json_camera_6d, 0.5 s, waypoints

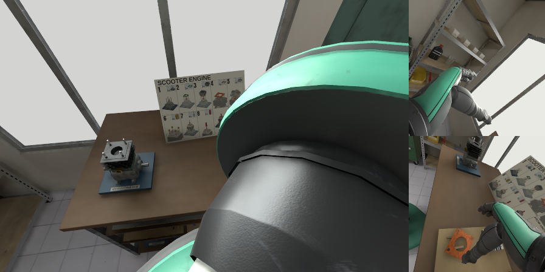R 191 96 649, -8 77 64, -92 -30 24, 96, tips 15 -17 121, 21 110 122, 4 111 123, -13 111 119, -27 106 101. L -552 202 -16, -6 -67 74, 99 6 14, 96, tips 15 12 123, 21 -106 124, 4 -106 125, -13 -107 122, -28 -104 102. Base. Head -54 48. Camera 645, 0 -67 -74
{"right": {"position": [0.191, 0.096, 0.649], "rotation": [-0.377, 0.570, -0.730, -0.923, -0.299, 0.243], "gripper": 0.096, "thumb": [0.015, -0.017, 0.121], "index": [0.021, 0.110, 0.122], "middle": [0.004, 0.111, 0.123], "ring": [-0.013, 0.111, 0.119], "little": [-0.027, 0.106, 0.101]}, "left": {"position": [-0.552, 0.202, -0.016], "rotation": [0.139, -0.740, -0.658, 0.988, 0.064, 0.138], "gripper": 0.096, "thumb": [0.015, 0.012, 0.123], "index": [0.021, -0.106, 0.124], "middle": [0.004, -0.106, 0.125], "ring": [-0.013, -0.107, 0.122], "little": [-0.028, -0.104, 0.102]}, "base": [0.000, 0.000, 0.000], "head": [-0.948, 0.830]}

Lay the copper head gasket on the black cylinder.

{"right": {"position": [0.192, 0.105, 0.647], "rotation": [-0.386, 0.553, -0.738, -0.918, -0.306, 0.251], "gripper": 0.096, "thumb": [0.015, -0.018, 0.121], "index": [0.021, 0.111, 0.122], "middle": [0.004, 0.109, 0.123], "ring": [-0.012, 0.110, 0.119], "little": [-0.028, 0.109, 0.099]}, "left": {"position": [-0.552, 0.202, -0.015], "rotation": [0.139, -0.740, -0.658, 0.989, 0.063, 0.137], "gripper": 0.096, "thumb": [0.015, 0.012, 0.123], "index": [0.021, -0.106, 0.124], "middle": [0.004, -0.106, 0.125], "ring": [-0.013, -0.107, 0.122], "little": [-0.028, -0.104, 0.102]}, "base": [0.000, 0.000, 0.000], "head": [-0.948, 0.830]}
